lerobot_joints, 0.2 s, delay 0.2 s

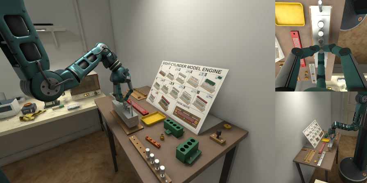R joints 9 -1 114 -34 -91 -128, 385 -109 133, -1 0 -100, -37 93 0, 10, tips 0 -13 152, 13 7 152, -11 6 152. Torso joints 821. Base. Camera -116 -415 395, 85 38 -37, 38 -92 -7
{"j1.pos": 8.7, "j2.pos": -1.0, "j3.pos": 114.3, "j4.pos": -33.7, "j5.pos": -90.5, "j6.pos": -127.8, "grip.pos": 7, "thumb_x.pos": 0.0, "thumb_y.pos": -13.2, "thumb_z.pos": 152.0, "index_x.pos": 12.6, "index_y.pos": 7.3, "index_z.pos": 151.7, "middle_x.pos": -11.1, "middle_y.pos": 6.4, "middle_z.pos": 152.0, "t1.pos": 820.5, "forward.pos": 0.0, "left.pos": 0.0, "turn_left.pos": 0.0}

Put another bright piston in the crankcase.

{"j1.pos": 9.5, "j2.pos": -0.7, "j3.pos": 112.5, "j4.pos": -32.6, "j5.pos": -89.7, "j6.pos": -127.7, "grip.pos": 0, "thumb_x.pos": 0.0, "thumb_y.pos": -5.1, "thumb_z.pos": 148.0, "index_x.pos": 2.5, "index_y.pos": 0.8, "index_z.pos": 145.8, "middle_x.pos": -1.0, "middle_y.pos": -0.1, "middle_z.pos": 145.9, "t1.pos": 820.5, "forward.pos": -0.2, "left.pos": 0.0, "turn_left.pos": 0.0}
